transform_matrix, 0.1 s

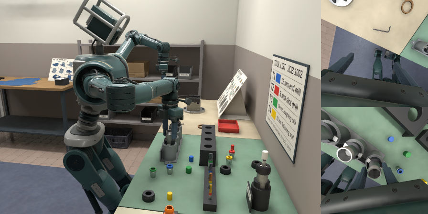R 350 -255 112, 0 0 -100, 60 -80 0, 42. L 341 239 231, 0 0 -100, 0 -100 0, 110. Base. Camera 286 -1251 512, 2 96 -27, 100 -3 0
right matrix: 0.797 0.604 -0.002 0.350 0.604 -0.797 -0.001 -0.255 -0.002 0.000 -1.000 0.112; gripper: 0.042
left matrix: 1.000 0.001 0.001 0.341 0.001 -1.000 0.000 0.239 0.001 0.000 -1.000 0.231; gripper: 0.110
base: 0.000 0.000 0.000

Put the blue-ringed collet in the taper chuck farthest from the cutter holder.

right matrix: 0.797 0.604 -0.001 0.350 0.604 -0.797 -0.001 -0.255 -0.002 0.000 -1.000 0.123
